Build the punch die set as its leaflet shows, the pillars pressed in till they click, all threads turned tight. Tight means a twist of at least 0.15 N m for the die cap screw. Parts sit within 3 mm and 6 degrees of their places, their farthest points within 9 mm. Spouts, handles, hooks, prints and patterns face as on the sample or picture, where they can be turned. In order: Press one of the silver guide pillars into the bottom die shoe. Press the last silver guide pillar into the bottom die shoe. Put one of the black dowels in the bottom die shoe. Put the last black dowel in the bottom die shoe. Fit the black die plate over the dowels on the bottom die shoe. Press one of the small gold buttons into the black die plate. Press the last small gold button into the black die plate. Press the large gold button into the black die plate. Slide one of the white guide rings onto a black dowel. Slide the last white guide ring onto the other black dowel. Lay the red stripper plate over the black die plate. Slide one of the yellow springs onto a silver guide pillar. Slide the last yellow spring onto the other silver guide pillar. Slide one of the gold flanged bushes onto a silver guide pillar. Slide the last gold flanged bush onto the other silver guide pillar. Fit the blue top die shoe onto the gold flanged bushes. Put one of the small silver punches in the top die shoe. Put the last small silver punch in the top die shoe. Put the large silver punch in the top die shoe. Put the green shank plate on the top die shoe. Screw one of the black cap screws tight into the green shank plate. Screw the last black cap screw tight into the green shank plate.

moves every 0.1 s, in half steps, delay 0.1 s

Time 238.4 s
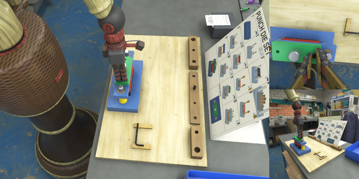C557 R476687387500600500503500400014e425526397

hold
R496498498500490500500
R496490498500450500500
R496484498500406500500
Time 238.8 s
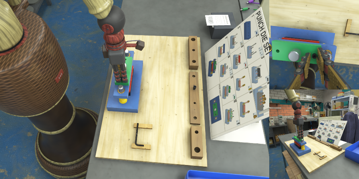C557 R476686387500600500517500402020e424525397

R496482498500384500500
R496486498500380500500
R496490498499378499500
R496494498499378499500
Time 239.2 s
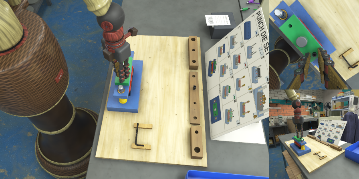C557 R476684387500600500586500450020e422524398

R496498498499378501500
R497498497499380501500
R500498497500380500500
R497496497500378500500
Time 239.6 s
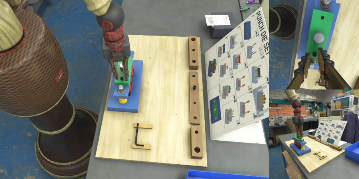C557 R476684386500600500594500535020e423524398

R497496497500378500500
R499496499500380500500
R499498499500380500500
R499498499500378500500
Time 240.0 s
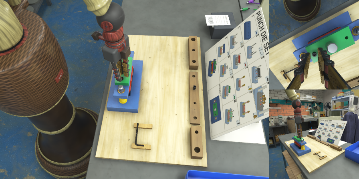C557 R476684386500600500531500595020e423524397

R499496499499378499500e501506501
R499496499499378499500
R497496500499378501500
R499496499499380501500
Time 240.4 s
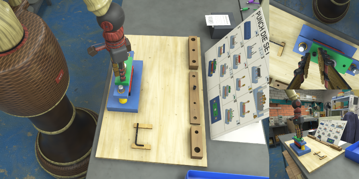C557 R476684386500600500445500584020e422524398

R499498499500380500500
R497500500500378500500
R497502500500378500500
R497508500500380500500
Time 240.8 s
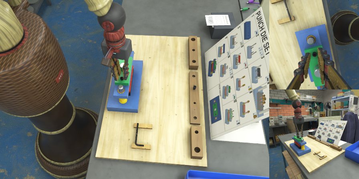C557 R476684386500600500400500510020e423524398

R497510500499380499500
R497510500499378499488
R497504500500378500500
R496500498500388500500
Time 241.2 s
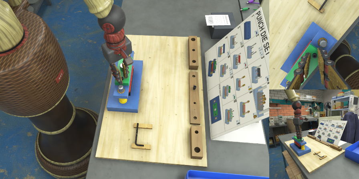C557 R476687387500600500430500429020e425526397

R496498498500430500500
R496498498500472500500
hold
hold
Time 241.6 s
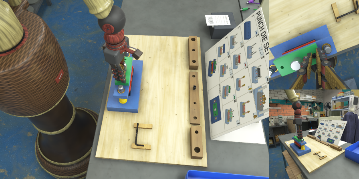C557 R476687387500600500456500410010e425526397

hold
hold
R499498499501550499500
R499498499501600499500
R499498499500620500500
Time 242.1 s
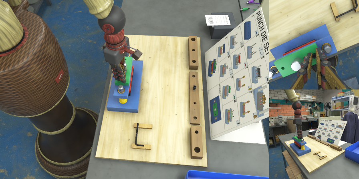C557 R476687387500600500436500423009e425526397

R499498499500622500500
R499498499500622500500
R497498497501622499500
R497498497501620499500
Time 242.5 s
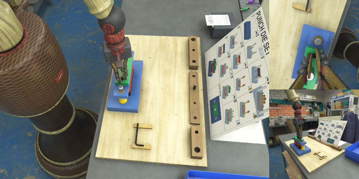C557 R476687386500600500400500502009e425526397

R497498497501620499500
R497498497500622500500
R497498497500622500500
R496498498501622499500
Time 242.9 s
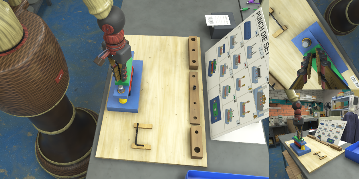C557 R476687386500600500439500579009e425526397

R496498498501622499500
R496498498503620500500
R497498500503620500500
R497498500500622500500
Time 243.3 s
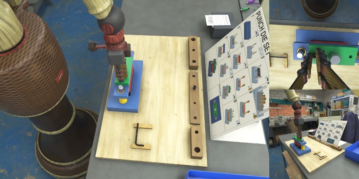C557 R476687386500600500523500597009e425526397

R497498500500622500500
R497498500501622499500
R497498500501620499500
R497498500501620499500
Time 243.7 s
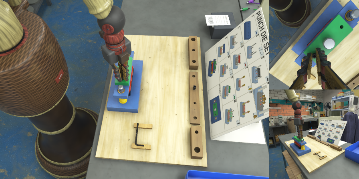C557 R476687386500600500590500543009e425526397

R497498500501622499500
R497498500501622499500
R497498500500622500500
R497498500500620500500
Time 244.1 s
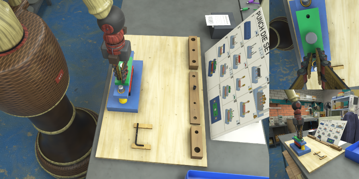C557 R476687387500600500590500457009e425526397

R497498500501620499500
R499500499501622499500
R499500499501614499511
R499500499500572500500
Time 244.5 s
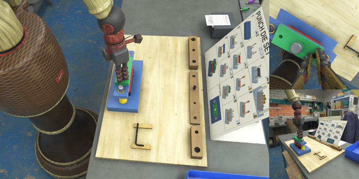C557 R476687387500600500524500403009e425526397

Re496508501
R497498500500504500500
hold
hold
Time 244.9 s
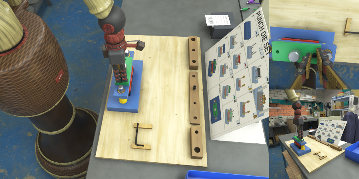C557 R476687387500600500502500400020e425526397

R497496497500490500500
R496490498500450500500
R496482498500406500500
R496482498500384500500
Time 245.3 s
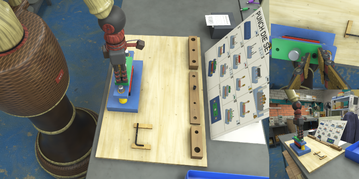C557 R476686387500600500527500404020e424525398

R497486497500380500500
R497492497500378500500
R499494499500378500500
R497496497500378500500
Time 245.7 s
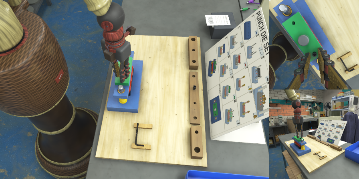C557 R475684387500600500592500460020e423524398

R497498497500378500500
R497498497500380500500
R499496499500380500500
R499496499500378500500
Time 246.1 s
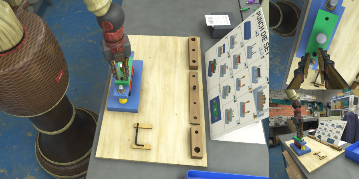C557 R476684386500600500589500546020e423524398

R497498497500378500500
R497498497500380500500
R499496499500380500500
R499496499499378499500
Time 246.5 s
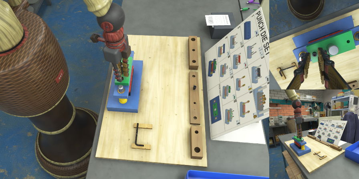C557 R476684386500600500520500598020e423524397

R497498500499378499500
R497498500500378500500
R499498499499380501500
R499496499500380500500
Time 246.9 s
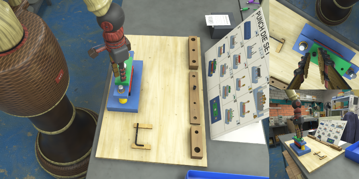C557 R476684386500600500436500577020e423524397

R497498500500378500500
R497502500499378499500
R497508500499378499500
R497510500500380500500
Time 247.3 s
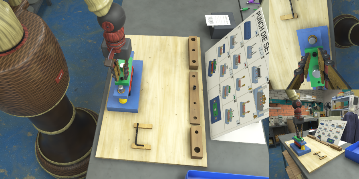C557 R476685386500600500400500499020e424525397

R497510500500380500488
R497506500500380500500
R497500500499386499500
R499498499499428499500
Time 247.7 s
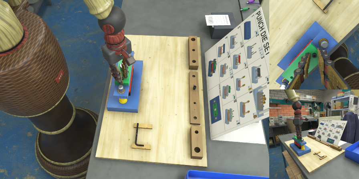C557 R476687387500600500437500422020e425526397

R496498498500474500500
R496496498
hold
R499496499500500500500
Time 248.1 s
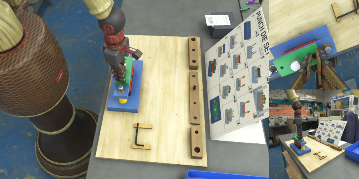C557 R476687387500600500456500410011e425526397

R499496499500500500497
Re494506500
hold
hold
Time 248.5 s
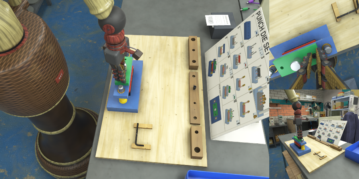C557 R476687387500600500456500410011e425526397

hold
hold
R499496499501548499500
R499496499501598499500
R499496499501620499500
